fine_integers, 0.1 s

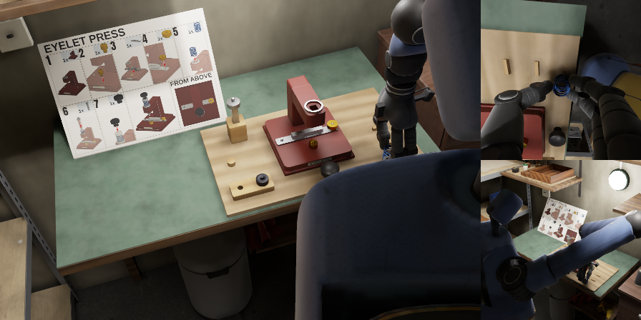R 578 -12 49, 0 0 -100, -94 -35 0, 25, tips 0 -26 176, 15 24 178, -15 20 178. Base. Camera -296 183 932, 68 13 -72, 9 -99 -9
57778,-1179,4890,-25829,17872,15,2500,0,-2551,17632,1517,2360,17795,-1517,2040,17806,0,0,0

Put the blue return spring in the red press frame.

57781,-1177,4878,-25825,17870,17,717,0,-1677,17431,1517,1758,17696,-1517,1771,17706,0,-1,0
